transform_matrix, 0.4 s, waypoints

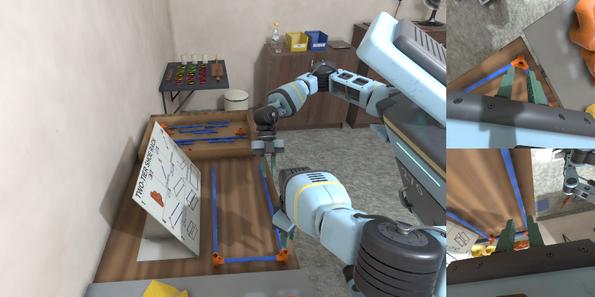R 460 -275 115, -1 55 -83, -100 -2 0, 22. L 453 10 108, 1 0 -100, 68 73 1, 23. Base. Camera 628 535 770, -1 -83 -55, -100 3 -3
right matrix: 0.013 -1.000 -0.008 0.460 -0.833 -0.015 0.554 -0.275 -0.554 -0.001 -0.833 0.115; gripper: 0.022
left matrix: -0.729 0.685 0.008 0.453 0.685 0.729 0.003 0.010 -0.004 0.007 -1.000 0.108; gripper: 0.023
base: 0.000 0.000 0.000

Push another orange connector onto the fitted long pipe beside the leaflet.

right matrix: 0.013 -1.000 -0.008 0.460 -0.832 -0.015 0.554 -0.275 -0.554 -0.001 -0.833 0.115
left matrix: -0.729 0.685 0.007 0.453 0.685 0.729 0.003 0.010 -0.004 0.007 -1.000 0.108
base: 0.004 -0.008 0.000
